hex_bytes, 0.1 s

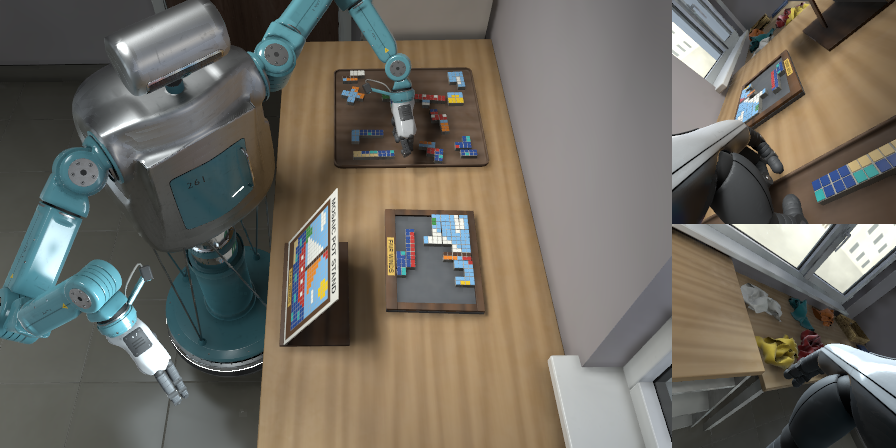R -333 1068 428, 0 100 0, 65 0 -76, 96, tips 15 -12 123, 21 106 124, 4 106 125. L 159 1256 1141, 0 100 0, -27 0 96, 17, tips 17 -25 107, 17 -69 108, 6 -44 74. Base. Camera 1299, -1 82 58, 100 2 0

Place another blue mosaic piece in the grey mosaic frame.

8008008008008008000008008008008008008008008008007709258007FF804610D39800800800800800800800800800800800800
